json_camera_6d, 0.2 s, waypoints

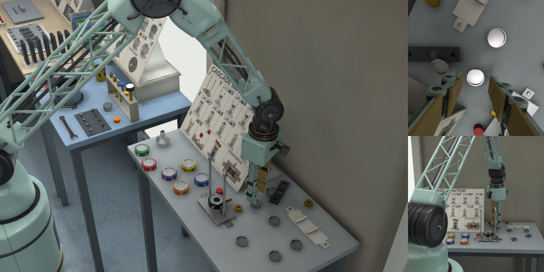R 173 180 1621, -1 79 61, -59 49 -65, 50. Camera 2047, 0 -79 -61
{"arm": {"position": [0.173, 0.180, 1.621], "rotation": [0.811, 0.366, -0.457, -0.585, 0.489, -0.647], "gripper": 0.050}}

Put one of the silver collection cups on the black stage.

{"arm": {"position": [0.174, 0.181, 1.621], "rotation": [0.810, 0.357, -0.465, -0.587, 0.495, -0.641], "gripper": 0.050}}
